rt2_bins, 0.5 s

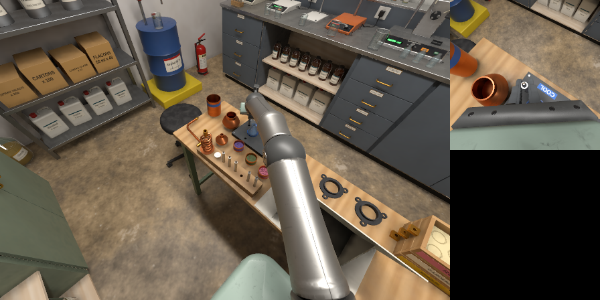R 599 641 104, 46 39 -80, 65 -76 0, 11. Base. Head 46 53. Camera -16 203 766, 42 43 -80, 71 -70 0

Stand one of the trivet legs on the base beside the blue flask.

0 128 128 119 124 132 128 255 128 128 128 128 128
